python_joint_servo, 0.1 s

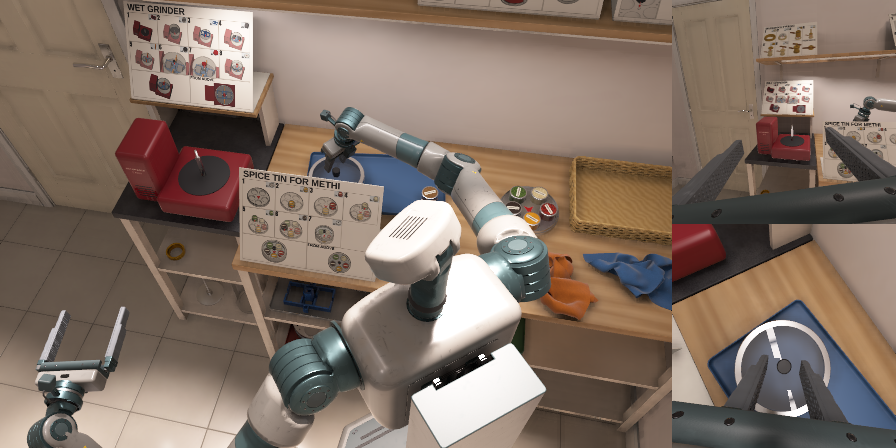R joints 64 20 -59 62 -129 77 21, 835 -178 103, 34 8 -94, 22 -98 0, 50. L joints -17 44 62 111 -67 69 -35, 451 580 404, 87 -48 -7, -47 -87 12, 128. Torso joints 779. Base. Camera -349 321 1526, 55 -22 -81, -45 -89 -6
right.servo_j([1.118, 0.353, -1.026, 1.082, -2.248, 1.338, 0.372])
right.gripper.move(0.050)
left.servo_j([-0.303, 0.769, 1.089, 1.939, -1.164, 1.196, -0.615])
left.gripper.move(0.128)
torso.move(0.779)
base.move(0.000, 0.000, 0.000)

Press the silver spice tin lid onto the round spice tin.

right.servo_j([1.109, 0.348, -1.029, 1.065, -2.252, 1.321, 0.364])
right.gripper.move(0.040)
